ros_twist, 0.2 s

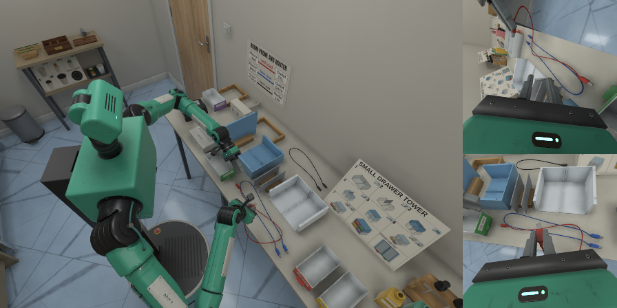R 531 -82 185, 54 47 -70, 65 -76 -1, 13. L 516 130 176, 37 -73 -57, -36 46 -81, 28. Base. Camera 387 -578 1190, 8 63 -77, 99 -14 -2

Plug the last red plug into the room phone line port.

right_twist: {linear: {x: 0.007, y: -0.008, z: 0.004}, angular: {x: -0.02, y: 0.00, z: 0.00}}
right_gripper: {position: 0.000}
left_twist: {linear: {x: 0.000, y: 0.000, z: 0.000}, angular: {x: 0.00, y: 0.00, z: 0.00}}
left_gripper: {position: 0.028}
cmd_vel: {linear: {x: 0.000, y: 0.000}, angular: {z: 0.00}}
